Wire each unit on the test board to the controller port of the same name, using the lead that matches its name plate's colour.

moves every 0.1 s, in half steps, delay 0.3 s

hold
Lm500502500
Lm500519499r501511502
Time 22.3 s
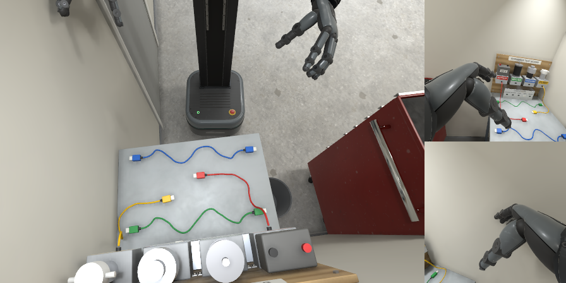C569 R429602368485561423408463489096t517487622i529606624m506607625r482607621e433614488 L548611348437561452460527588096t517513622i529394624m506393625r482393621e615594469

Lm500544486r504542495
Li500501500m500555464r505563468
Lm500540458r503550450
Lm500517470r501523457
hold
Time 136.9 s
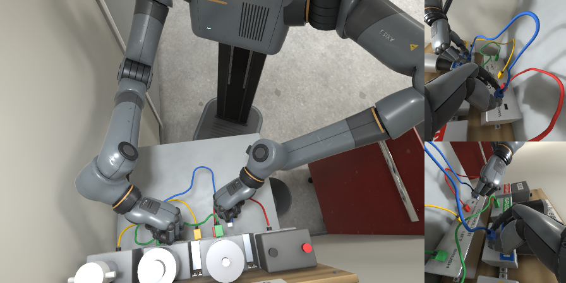C569 R474652245511576436599485498010t515527623i525562625m506545563r486543557e442645358 L511674261508581442595512529006t516469623i525439625m506455563r486457556e603586311

Rt501497500m500500507r500499505
Rt501500500i500502500m500500506r500499504
Rm500500505r500499503
Rm500499504r500499503
Rm500499503r500499504
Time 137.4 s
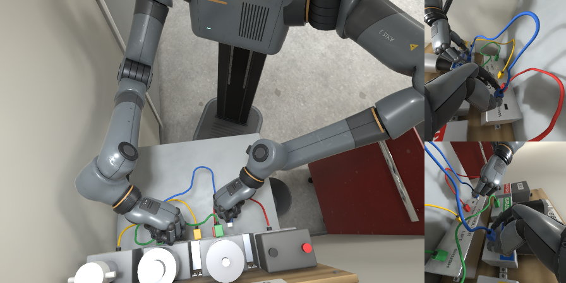C569 R474652245511576436599485498017t516523623i525569624m506545569r487542561e442645358 L511674261508581442595512529006t516469623i525439625m506455563r486457556e603586311

Rr500499505
Rm500500501r500500505
Rr500500504
Rr500500503 L504508498500500503500
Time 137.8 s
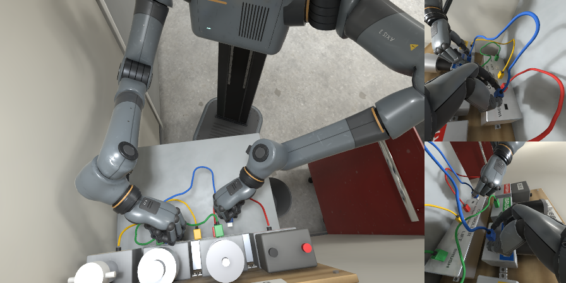C569 R474652245511576435599485498016t516524623i525568624m506544574r487540566e442645358 L511674261508581442595512529006t516469623i525439625m506455563r486457556e603586311

L508516496e503510500
L512526494502498504500e507520500
Rr500500499 L515534493501498506500e507530500
L516534492501498506500t504486497i499515495
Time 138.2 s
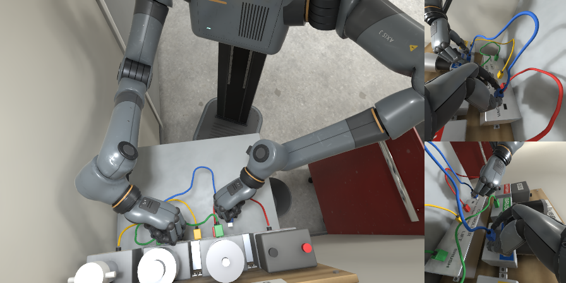C569 R474652245511576435599485498016t516524623i525568624m506544575r487540570e442645358 L512676260507581442595513529006t516469623i525439625m506455563r486457556e603587311

Rr500500498 L513528489503498507500
L510520490501498506500
R500502500500500500500 L506510492500498503500
Rr500500498 L500502493500498503500
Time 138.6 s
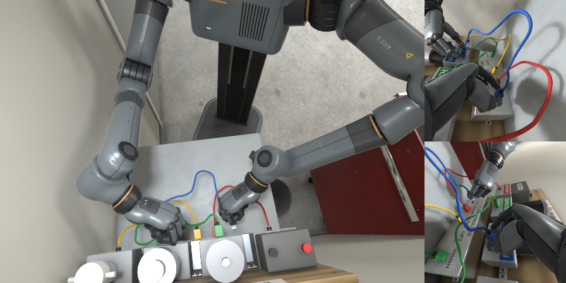C569 R474652245511576435599485498016t516524623i525568624m506544575r487540569e442645358 L515683259504583444594516531006t517470624i525439625m506455563r486457556e605594311

L500502497
hold
Rr500500499
hold
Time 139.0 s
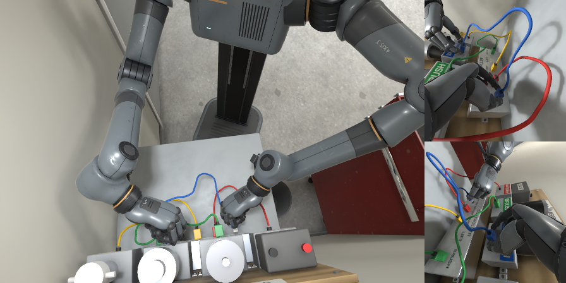C569 R474652246511575435599485499016t516524623i525568624m506544575r487540567e442646358 L516684257503583444593518532006t517470624i525439625m506455563r486457556e606596311

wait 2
L498498496501502496500
L497496493499502492500
L499498494
L500498493
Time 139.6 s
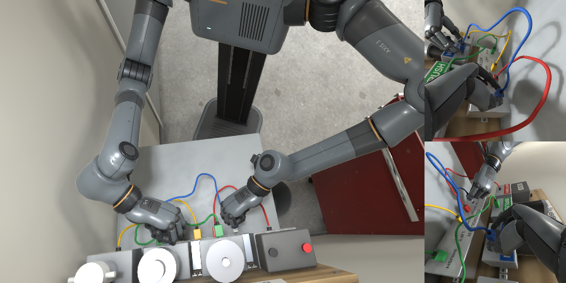C569 R474652246511575435599485499016t516524623i525568624m506544575r487540566e442646358 L516684257504583444593518532006t517470624i525439625m506455563r486457556e606595311

L503500490
L504500488
L505500486
Rr500501501 L506500482t502482494i498517493
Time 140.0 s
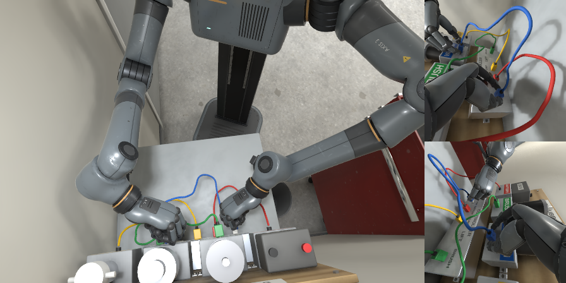C569 R474652246511575435599485499016t516524623i525568624m506544575r487540566e442646358 L516684255506582443594515531007t517470624i525439625m506455563r486457556e604594311

Rr500500501 Lt502479493i498520492
Lt503476491i498523490
L503500492t504474489i498525488
Lt505471488i498528486
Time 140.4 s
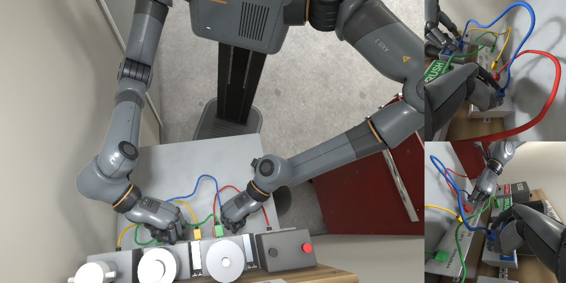C569 R474652246511575435599485498016t516524623i525568624m506544575r487540567e442646358 L516684253506582444594515531006t517470624i525439625m506455563r486457556e604595311

Lt506470487i498529485
Lt506471488
hold
L503500492t507465483i497533481
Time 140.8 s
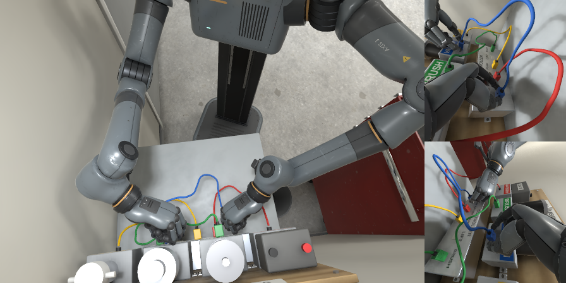C569 R474652246511575435599485498016t516524623i525568624m506544575r487540567e442646358 L516684253506582444594515531005t515469623i525440625m506455563r486457556e604595311

L505500489t507462481i497536479
L505500486t508462481
L507500480498500499500
L508500476
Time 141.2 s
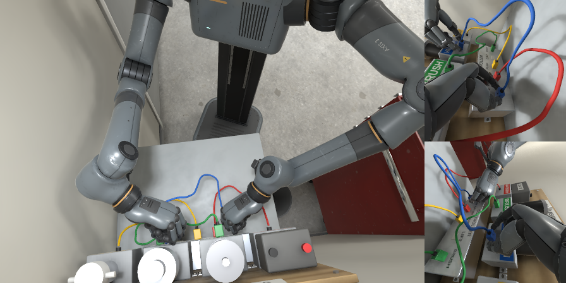C569 R474652246511575435599485498016t516524623i525568624m506544575r487540567e442646358 L516684253505583444594515531005t515468623i525440625m506455563r486457556e605595311

L509502474
L509502470
Lt506462481i497536478r500500501
hold
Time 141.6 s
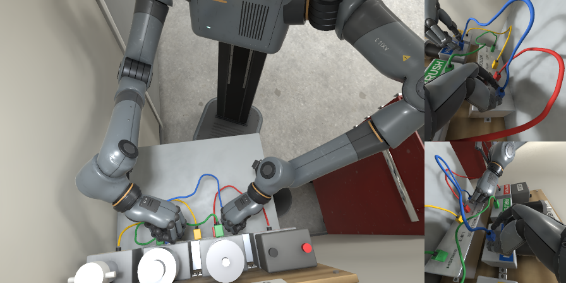C569 R474652246511575435599485498016t516524623i525568624m506544575r487540567e442646358 L516684253505583444594515530005t516469623i525440625m506455563r486457556e605595311

hold
L511502468
L510502465
hold
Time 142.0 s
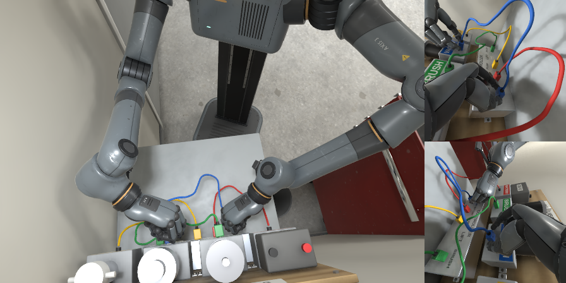C569 R474652246511575435599485498016t516524623i525568624m506544575r487540567e442646358 L516684253505582444594515530005t516469623i525440624m506455563r486457556e605595311

hold
hold
L509500474
L505500484
L501500491
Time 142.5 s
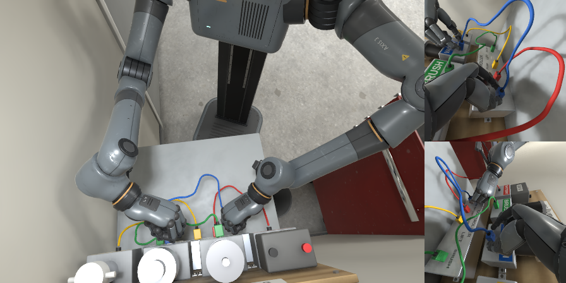C569 R474651247511575435599485499016t516524623i525568624m506544575r487540567e442646358 L516684253505582443594515529005t516469623i525440624m506455563r486458556e605596311

L500498497t505471488i498528486
R500500497 L500498497t502490497i499510496
Lt501501500i500499500
Li500499500r500500499
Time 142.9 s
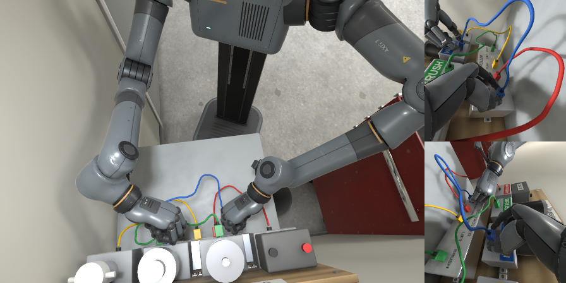C569 R474652245511575435599485499016t516524623i525568624m506544575r487540567e442646358 L516684253505582443594515531005t515469623i525440624m506455563r486457556e605595311

Rr500500499 Lt500501500i500499500
Lt500501500i500498500
Lt500505500i500495500m500500502r500501502
Lt501505500i501494500m500501506r500501504
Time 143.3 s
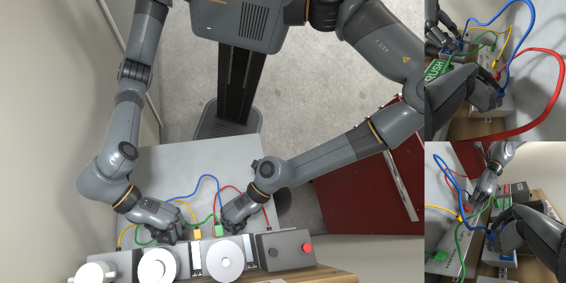C569 R474652245511575435599485499016t516524623i525568624m506544575r487540567e442645358 L516684253506582443594515531009t516472623i525437625m506455563r486457556e605595311

Li500497500m500502507r500502509
Lt501501500i500499500m500501507r500500508
Lm500500505r500501507
Lt500499500m500499504r500500507
Rr500500501 Lr500500508
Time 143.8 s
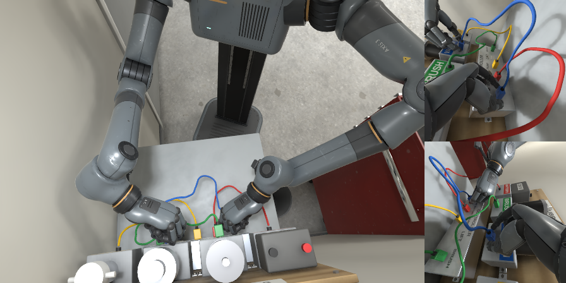C569 R474652246511575435599485499016t516524623i525568624m506544575r487540566e442645358 L516684253506582443594515531016t516477623i525432625m506457570r487460561e605595311

hold
Lr500499505
Lr500498502
Lr500498501
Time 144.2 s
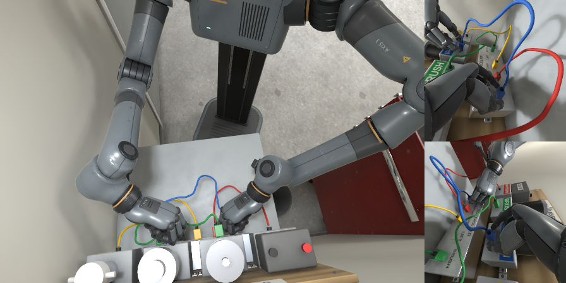C569 R474652246511575435599485498016t516524623i525568624m506544575r487540567e442645358 L516684253506582443594515530015t517476623i525432625m506456574r487461570e605595311

L499500494r500498500
L496502505r500498500e492492497
L493502517t500498500i500502500r500499498
L490504525t500495500i499504500r500501496
L488504526
Rr500500499 L493502517t500496500i500504500
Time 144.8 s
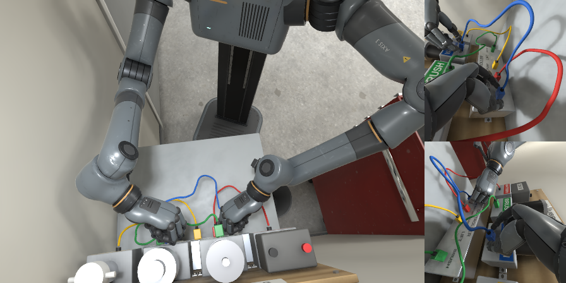C569 R474652245511575435599485499016t516524623i525568624m506544575r487540567e442646358 L516684254506582443594515531015t517476623i525432625m506456575r487459571e604594310

Li500503499r500500499
Lt501492498i499509497m500500498r500500497
Lt501491497i499509497m500500497
Lt500501500i500501501m500500501r500500501
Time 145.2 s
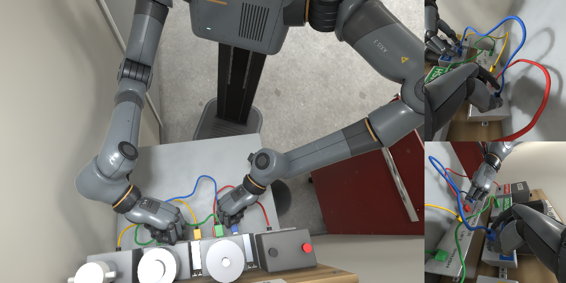C569 R474652245511575435599485498016t516524623i525568624m506544575r487540567e442646358 L514684259506582443594515531008t517471623i525437625m506456575r487460567e603594310

Lt499505501r500500502
Lt499506502i500499502
Lt500500501i500501500
Rr500501501 Lt501491498i500507497m500500498r500500498
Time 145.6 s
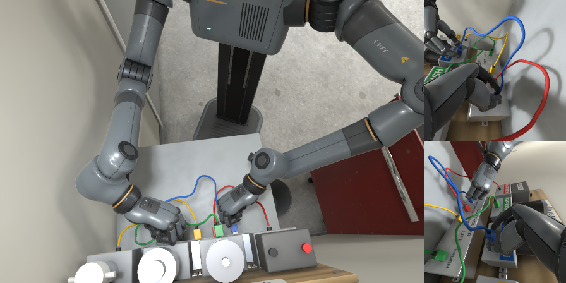C569 R474652245511575435599485499016t516524623i525568624m506544575r487540566e442646358 L514684259506582443594515531000t518466622i524442624m506456574r487460566e603594310

Lt501484496i499513495m500500497r500500497
Lt501488496i499510496m500500497r500500497
Lt500493498i500506498m500500497r500500497
L501500496t500491497i499507497m500500497r500500497
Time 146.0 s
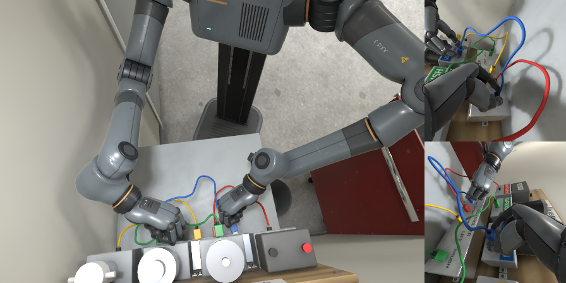C569 R474652245511575435599485499016t516524623i525568624m506544575r487540567e442646358 L514684259506582443594515531000t518466623i524445623m506456574r487460566e603594310

L501500491t500496499i500503499m500500497r500500497
L505502489m500500497r500500497
Rr500499500 L511502485t500494498i500505498m500500497r500500497
L511504481t500492498i500506498m500500497
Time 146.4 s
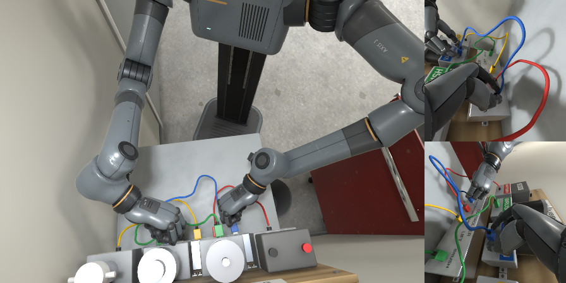C569 R474652246511575435599485499016t516524623i525568624m506544575r487541567e442646358 L514684259506582443594515531000t518464623i524446623m506456570r487460562e603594310

L510504475t499491497i499508497m500500497r500499498
L511502471t499489497i499509497m500500497
L513500465t500488496i499511496m500499498r500499499
L514502463t500487496r500499499
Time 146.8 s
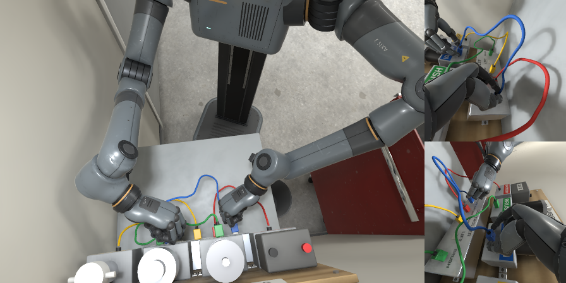C569 R474652246511575435599485498016t516524623i525568624m506544575r487540567e442646358 L515685258505583444594515530000t519464623i524446623m506456566r487460558e604595310

L512504467r500499499
L512500467r500499499
hold
hold
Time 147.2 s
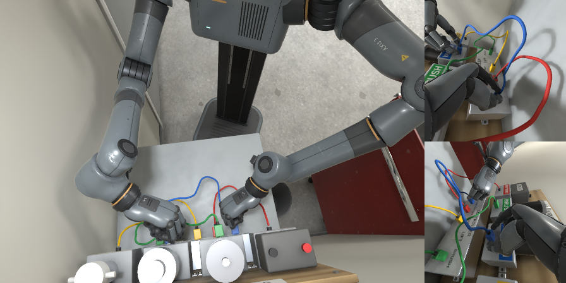C569 R474651246511575435599484498016t516524623i525568624m506544575r487540567e442646358 L515685257505583444594514529000t519465623i524447623m506455564r487458557e604595311

L508500476t500484495i499512495
L503500485i499513494
L500500493t500483494
L500500497
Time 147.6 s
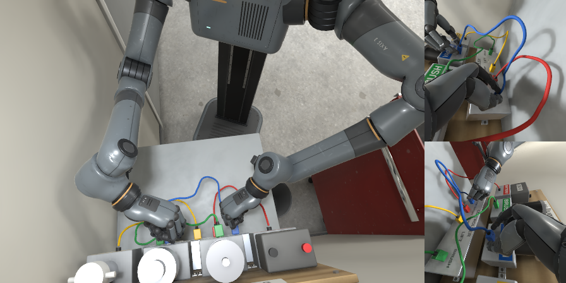C569 R474651246511575435599484498016t516524623i525568624m506544575r487540567e442646358 L515685257505583444594514530000t519465623i524447623m506455564r486457556e605595311

L500500497
L500500497i499514494
L498500503e497492498
R498502499r500501499 L495500506
